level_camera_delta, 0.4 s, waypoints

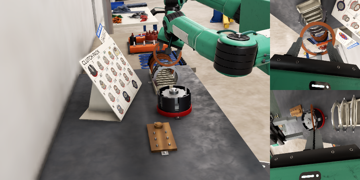R 138 321 1345, -19 79 -59, -2 59 81, 2. L 129 343 1239, -3 71 71, -88 -35 31, 68. Camera 1450, -3 39 92, 100 7 0

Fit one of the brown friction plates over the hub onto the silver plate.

R506504472482502504498 L500500500500500500500
